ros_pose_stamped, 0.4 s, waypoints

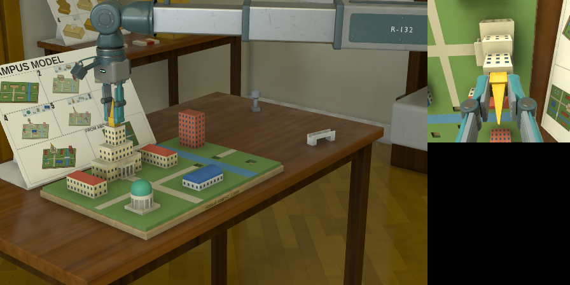R 718 457 168, 0 0 -100, 100 -1 0, 19. Base. Camera -451 1509 646, 60 -73 -33, -77 -64 0
pose: {position: {x: 0.7184, y: 0.4567, z: 0.1677}, orientation: {x: -0.710, y: -0.704, z: 0.001, w: 0.000}}
gripper: {position: 0.0187}
base: {forward: 0.0000, left: 0.0000, turn_left: 0.000}

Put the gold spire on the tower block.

pose: {position: {x: 0.7183, y: 0.4567, z: 0.1622}, orientation: {x: -0.710, y: -0.704, z: -0.003, w: -0.001}}
gripper: {position: 0.0339}
